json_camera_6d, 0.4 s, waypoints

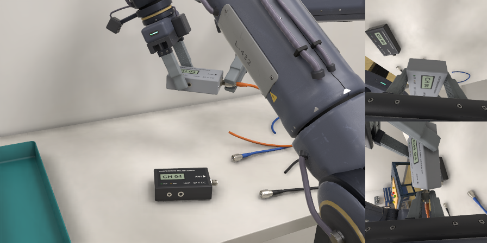R 94 -77 863, -45 76 -47, 10 56 82, 14. L 5 -87 876, 40 87 30, 23 -41 88, 65. Camera 1263, 2 -90 -43
{"right": {"position": [0.094, -0.077, 0.863], "rotation": [-0.890, -0.319, 0.327, 0.100, 0.563, 0.820], "gripper": 0.014}, "left": {"position": [0.005, -0.087, 0.876], "rotation": [-0.888, 0.283, 0.363, 0.229, -0.412, 0.882], "gripper": 0.065}}

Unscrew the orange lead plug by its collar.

{"right": {"position": [0.095, -0.075, 0.859], "rotation": [-0.932, -0.348, 0.099, 0.220, -0.329, 0.918], "gripper": 0.000}, "left": {"position": [0.005, -0.088, 0.877], "rotation": [-0.893, 0.274, 0.356, 0.224, -0.416, 0.881], "gripper": 0.055}}
